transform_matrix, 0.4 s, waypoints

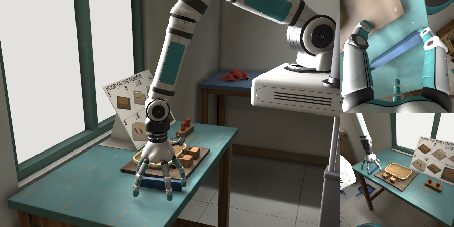R 424 304 30, 0 0 -100, -32 95 0, 158, tips 0 -90 146, 75 -22 150, 53 73 146, -53 73 146, -76 -22 150. Camera -183 1170 582, 52 -80 -29, -84 -54 -1
matrix: -0.949 -0.316 0.000 0.424 -0.316 0.949 -0.003 0.304 0.001 -0.003 -1.000 0.030; gripper: 0.158; thumb: 0.000 -0.090 0.146; index: 0.075 -0.022 0.150; middle: 0.053 0.073 0.146; ring: -0.053 0.073 0.146; little: -0.076 -0.022 0.150

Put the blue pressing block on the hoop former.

matrix: -0.952 -0.307 0.001 0.425 -0.307 0.952 0.000 0.301 -0.001 -0.001 -1.000 0.052; thumb: 0.000 -0.090 0.147; index: 0.059 -0.020 0.153; little: -0.060 -0.020 0.153
